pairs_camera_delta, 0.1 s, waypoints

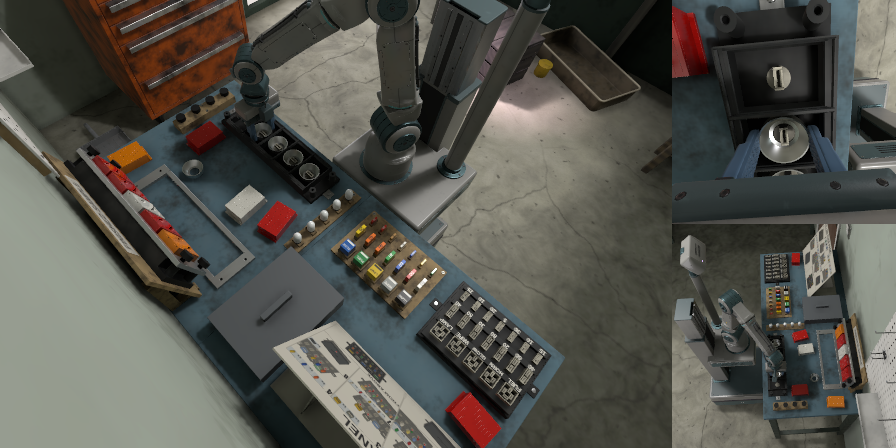R -207 -263 1080, -5 46 88, 71 -61 36, 52. Base. Camera 873, 5 -47 -88

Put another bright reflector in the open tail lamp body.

position x=+1 y=+2 z=+2 rotation rx=-0.1 ry=+0.5 rz=-0.3 grip=-7 | base forward=+0 left=+0 turn_left=+0.0
